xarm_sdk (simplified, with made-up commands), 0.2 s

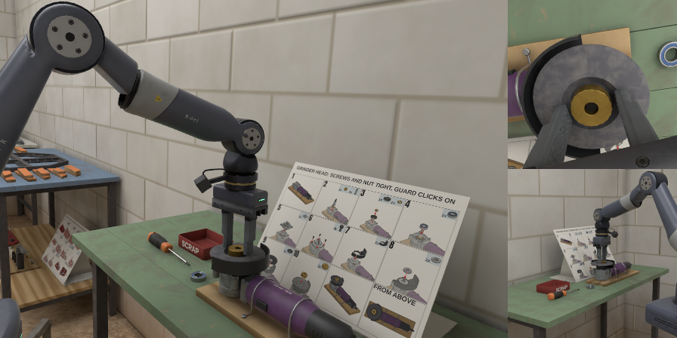R 572 101 120, 1 0 -100, -52 85 -1, 46. Camera 348 -617 411, 32 93 -17, 95 -32 6
arm.set_servo_cartesian([572.0, 100.7, 119.8, -179.4, 0.5, -148.3])
arm.set_gripper_position(357)

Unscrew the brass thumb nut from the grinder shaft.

arm.set_servo_cartesian([572.1, 100.4, 120.2, -180.1, 0.5, -176.9])
